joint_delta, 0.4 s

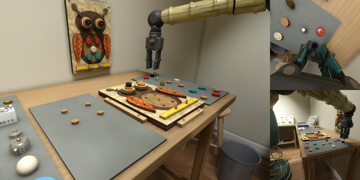R joints 122 48 50 80 -66 -80 -82, 846 -441 849, 0 1 -100, 97 24 0, 30. Torso joints 425. Camera 288 202 1008, 69 -64 -34, -67 -74 3

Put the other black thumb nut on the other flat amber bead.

R498499499500498502492500
